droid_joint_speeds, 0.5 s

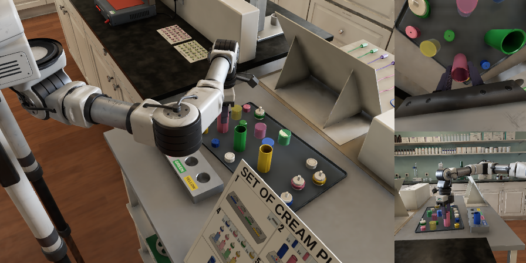R joints 62 93 -94 110 -88 86 -107, 706 -55 926, -1 0 -100, -42 -91 0, 35. Torso joints 677. Base. Camera 227 -790 1654, 34 66 -67, 87 -49 -3

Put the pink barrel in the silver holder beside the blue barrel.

[0.16, 0.10, 0.13, 0.22, 0.13, 0.07, 0.06, 0.77, 0.000, 0.000, 0.000, 0.000]
